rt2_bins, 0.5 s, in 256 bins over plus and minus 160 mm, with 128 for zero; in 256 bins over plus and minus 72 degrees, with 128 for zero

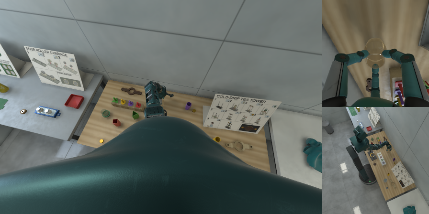R 564 37 91, 0 0 -100, -66 76 0, 39, tips 0 -28 152, 24 14 152, -24 14 152. Base. Camera 92 4 948, 43 2 -90, 6 -100 0

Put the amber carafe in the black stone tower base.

0 127 141 185 128 128 142 213 128 128 128 128 128 128 128 128 128 128 128 128
